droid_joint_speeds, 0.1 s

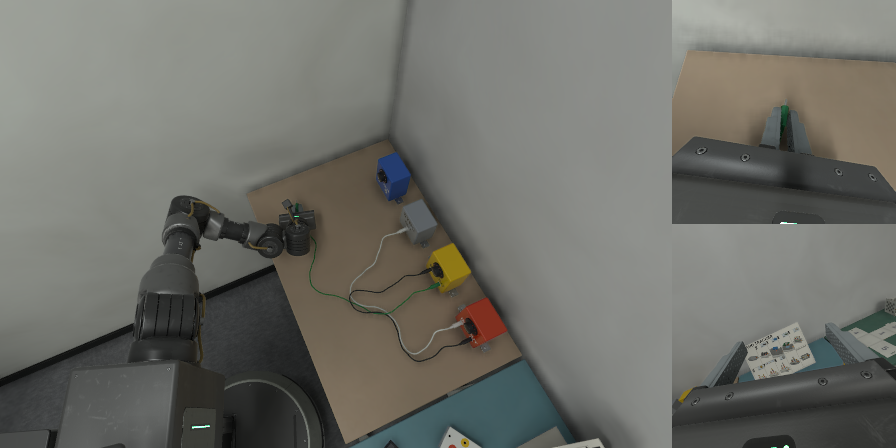R joints 5 73 47 142 -65 -22 -54, 473 -446 508, 99 13 -7, 12 -98 -13, 110. L joints -26 57 -6 103 23 -91 -83, 274 711 15, -6 81 -59, 100 7 0, 10. Torso joints 770. Base. Camera 396 77 1200, 0 43 -90, 100 -7 -3

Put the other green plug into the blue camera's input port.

[0.00, -0.02, 0.02, 0.00, -0.01, 0.01, -0.01, 0.00, -0.18, 0.06, 0.29, 0.24, -0.03, -0.02, -0.20, 1.00, 0.001, 0.000, 0.000, 0.00]
